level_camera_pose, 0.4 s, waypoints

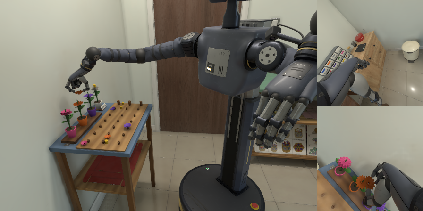R -441 376 1002, -1 100 -1, -100 -1 -10, 25, tips 16 20 106, 16 74 108, 6 45 66, -10 42 58, -22 40 53. L 224 228 357, 0 100 0, 85 0 53, 96, tips 15 12 123, 21 -106 124, 4 -106 125, -13 -107 122, -28 -104 102. Base. Camera 588, -2 43 90, 100 5 0
R390594501499600499400499490025t500500500i500500500m500500500r500500500l500500500 L556557339500600500585500553096t500500500i500500500m500500500r500500500l500500500 B500500500

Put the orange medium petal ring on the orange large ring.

R385595503498600500400498491010t500503500i500497499r500499500l501499501
